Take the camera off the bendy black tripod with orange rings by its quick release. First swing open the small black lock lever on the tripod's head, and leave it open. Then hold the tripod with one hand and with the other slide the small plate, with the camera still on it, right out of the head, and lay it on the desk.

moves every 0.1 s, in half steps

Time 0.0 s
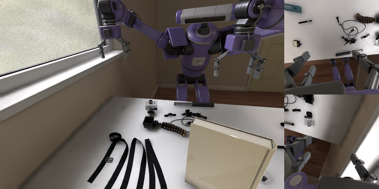C526 R459539450500600500401500515128e478490531 L594556393500600500401500516128e675507414

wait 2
R501500498500498500500
R501500494500496500500
R503500488499494502500e503494492
R503500483499490502500e505488489
R506498480499488502500e504490486
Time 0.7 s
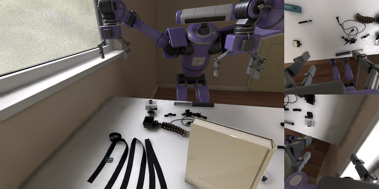C526 R460539447499600499401499511128e478489529 L594556393500600500401500516128e675507414

R508500476498484503500e502492485
R508502472498482503500e504492482
R509502468498480503500e504490479
R512504465496478502500e503490476
R516506460496476502500e504490474
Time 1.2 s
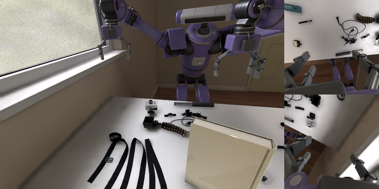C526 R462539440497600498400496495128e479486523 L595556392500600500401500516128e675507414

R518510457497472501500e504492467
R520514453497470501500e504492467
R521516452496470502500e504494467
R525518449494468501500e503498464
R527524449496466500500e502502463
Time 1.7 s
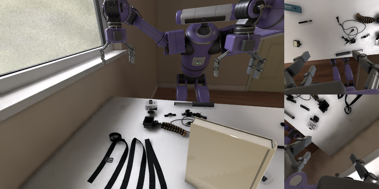C526 R468543426496600494407494465128e480485513 L595556393500600500401500516128e675507414

R530528448497466498500e500504462
R532530449495466497500e500506462
R532532449493466496500e499510464
R534534450493466496500e496514465
R534538453493466496500e495516466
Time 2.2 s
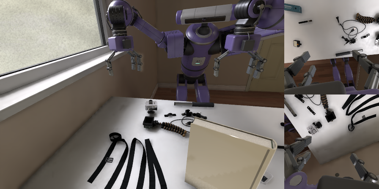C526 R477552412501600490423495436128e480486502 L595556393500600500401500516128e675507414

R535540456494466494500e494520468
R536540459493468493500e493524470
R533540462491470492500e493524474
R531540465491470492500e492526476
R530538467491472492500e491526480
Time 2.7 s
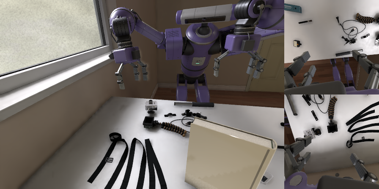C526 R486563401511599487446495416128e479492493 L595556393500600500401500516128e675507414

R528538470491476492500e491526480
R526536474491478492500e492526483
R522534476490478494500e492526486
R520532479490480494500e493522489
R518528483492484495500e492522490
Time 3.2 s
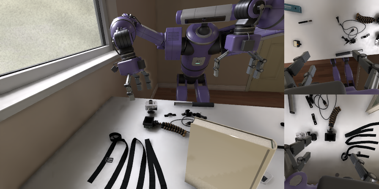C526 R493573394520596482465490407128e478498488 L594556393500600500401500516128e675507414

R515524484492486495500e494520491
R511522486493488496500e494520494
R511520490494490494500e494518494
R508518491494492494500e494516499
R507514493495492497500e497512498
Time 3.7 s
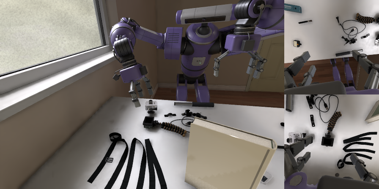C526 R497579390527594479475486404128e476503485 L594556393500600500401500516128e675507414

R503510495497494498500e497508501
R502506497e497506501
R501504498498498499500
hold
hold
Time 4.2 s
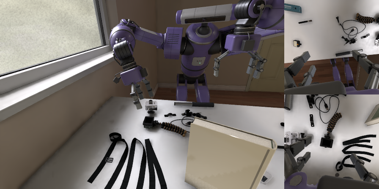C526 R497581389529593479478485404128e476505485 L595556393500600500401500516128e675507414

hold
L489502498501516503500
R501502503 L476506497500534507500
R501506503 L457514494501550510500
R500508504500500500460 L437522491500560512480
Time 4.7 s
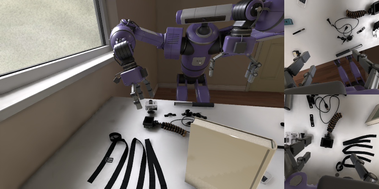C526 R497582390529593478478484404128e476505485 L588558392495600501410495544128e672510413

R499510506500500500460 L416528487499564513500
R499512509500500500460 L401534485496566514500e431528478
R499514509 L392538484493566515500e420528481
R500514507 L389540485492564516500e422534484
R500514507500500500460 L387544484491564518500e420542488
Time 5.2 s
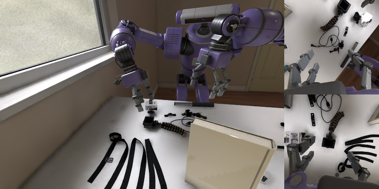C526 R497585392529593478478484404103e475506487 L560568388483598505454488588108e653518407

R500514507500500500470 L390546483488564519500e415540492
R499514506 L392548484487564518500
R499514506 L392550484484564518500
R499516506 L395556483484564518500
R500514504 L401556485484562518500
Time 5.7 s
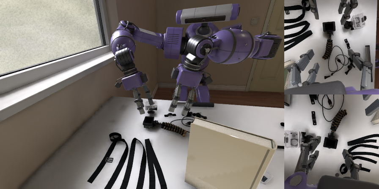C526 R497589394529593478478484404082e474507488 L530582383472596508516497599108e629531407

R501512503 L414556486481560519500e434538515
R501512503 L428550488479556518500
R501510503 L445544489483542515500
R501506503 L459536493488528511500
R501504503 L475526494
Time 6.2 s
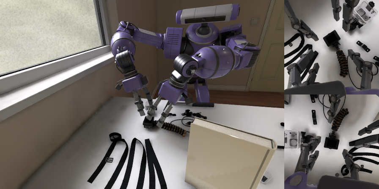C526 R497592394529593478478484404082e473507488 L514594381463593509554513583108e614540412

L485514498496502502500
R500502500 L494508499
L498502499500500500500
hold
hold
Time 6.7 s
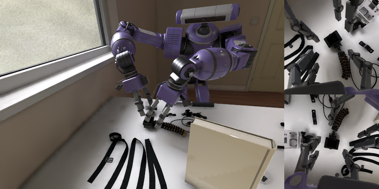C526 R497592394529593478478484404082e474507488 L513596381463593509554514583108e611541413

R504512498 L494512501
R508526491499500502500 L487526501
R510540488 L482540503499498502500
R512546489 L480544502
R514542490 L485540502
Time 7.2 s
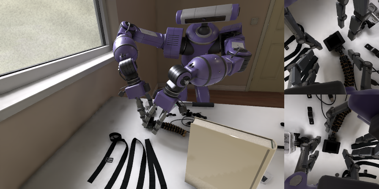C526 R500601392528593478478484404082e475508483 L509604381462592508553514583108e608545415

R510532492 L486532503
R506520494 L492522502
R504512498 L494514501
R503506499 L497506501
hold
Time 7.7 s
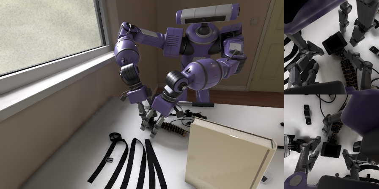C526 R501605391528593478478484404082e477509480 L507609382462592508553515583108e605548417

hold
R500500500500500500468
hold
hold
hold
hold
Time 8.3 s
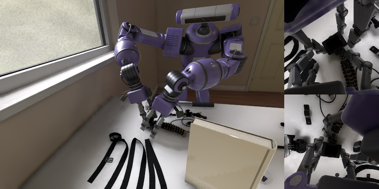C526 R501605391528593478478484404065e477509480 L507609382462592508553515583108e605548416

hold
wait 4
L499500494
L496500491497500501500
R501500503 L495500492
R501500506 L497498493497502501500
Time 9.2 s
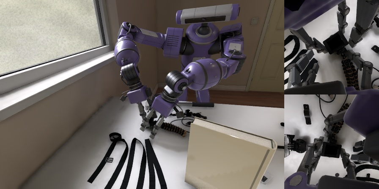C526 R501605391528593477478483404065e477509480 L507609381462592507553515583109e604548417

R503500507
R504500509 L498498492499502502500
R505502510
R504502512 L499498490
R503502514 L499496487497502501500
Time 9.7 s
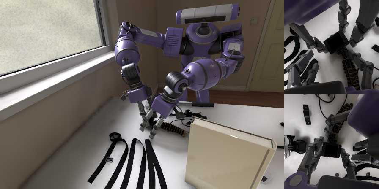C526 R501605391527593476476482405065e476509481 L507609380462592508555515582111e603548418

R505502515
L499496487
L501496487497500501507
hold
hold
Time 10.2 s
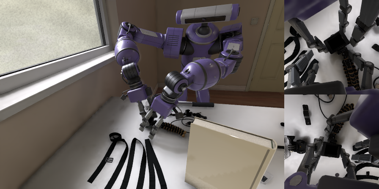C526 R501605391527593475475481405065e476509482 L506609380463592509556515581111e601548418

hold
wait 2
R507504516 L500496486
R507504519 L498496485
hold
hold
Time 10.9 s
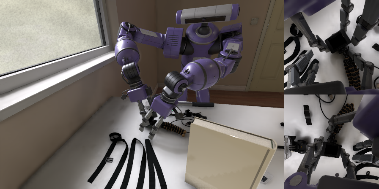C526 R501605392527593474476481405065e476509482 L506609380463592509556514581112e600548419

hold
R505506508 L503498492
R503506502 L504498498
R501504498 L504500505
R500502496 L506500506e514494490
